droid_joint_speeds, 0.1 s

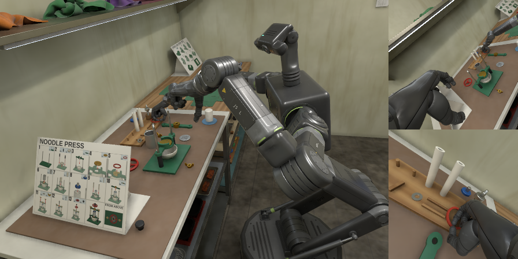R joints 92 52 -91 59 77 -44 31, 693 -436 20, 7 12 -99, 96 -26 4, 0, tips 17 36 106, 19 53 108, 6 44 67, -10 41 59, -21 41 54. L joints 128 69 -72 108 111 -74 7, 440 235 384, 22 -20 -96, -71 64 -30, 66, tips 15 -6 124, 24 -87 125, 7 -88 125, -10 -41 66, -21 -39 60. Torso joints 186. Base. Camera 352 997 736, 8 -87 -48, -99 -4 -10

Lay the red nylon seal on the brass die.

[0.16, 0.21, -0.03, 0.59, -0.29, -0.21, 0.47, 1.00, 0.000, 0.000, 0.000, 0.000, 0.000, 0.000, 0.000, 0.000, 0.000, 0.000, 0.000, 0.000, 0.000, 0.000, 0.000, 0.00, 0.00, 0.00, 0.00, 0.00, 0.00, 0.00, 0.31, 0.000, 0.000, 0.000, 0.000, 0.000, 0.000, 0.000, 0.000, 0.000, 0.000, 0.000, 0.000, 0.000, 0.000, 0.000, 0.000, 0.000, 0.000, 0.00]
